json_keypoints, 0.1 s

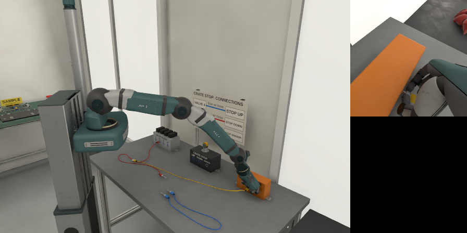R 746 12 852, 3 52 -85, 57 -71 -41, 3, tips 18 33 107, 18 57 108, 7 45 63. Base. Camera 276 -1020 1625, 9 94 -33, 100 -10 -1
{"arm": {"points": [742.4, -50.7, 954.0, 739.9, 19.9, 856.3, 753.0, 3.5, 846.9], "thumb": [18.3, 33.2, 106.9], "index": [18.4, 57.1, 107.9], "middle": [6.5, 45.2, 62.5]}, "base": [0.0, 0.0, 0.000]}

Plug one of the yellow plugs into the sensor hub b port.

{"arm": {"points": [744.4, -48.4, 955.0, 743.1, 20.8, 856.5, 754.5, 6.6, 848.3], "thumb": [18.8, 36.6, 105.4], "index": [18.8, 53.1, 105.7], "middle": [6.5, 45.2, 62.4]}}
